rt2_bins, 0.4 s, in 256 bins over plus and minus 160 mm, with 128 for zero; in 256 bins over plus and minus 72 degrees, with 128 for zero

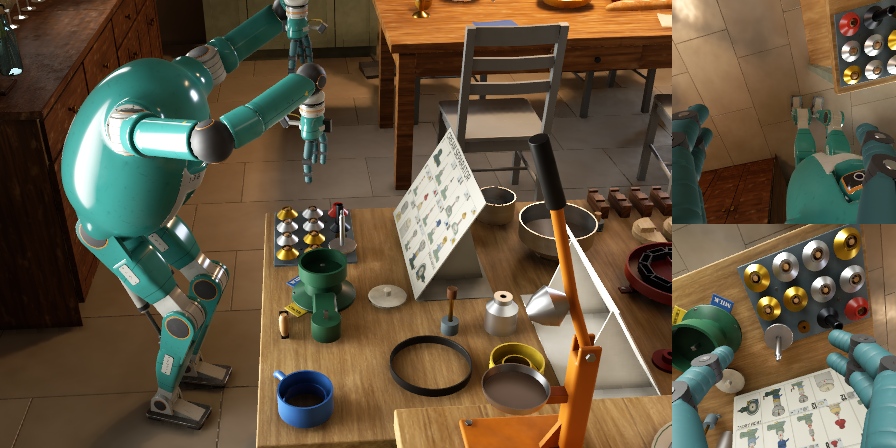R 513 -135 991, -1 3 -100, -2 100 3, 85, tips 0 -55 146, 12 47 147, -12 47 147. L 375 229 1113, 0 0 -100, 0 -100 0, 126, tips 0 75 145, 12 -74 147, -12 -74 147. Base. Camera 997 -1829 1871, -21 83 -51, 97 24 -2

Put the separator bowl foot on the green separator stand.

0 167 120 92 130 128 129 141 128 137 128 128 117 128 128 117 128 128 128 128 128 128 128 0 128 128 128 128 128 128 128 128 128 128 128 128
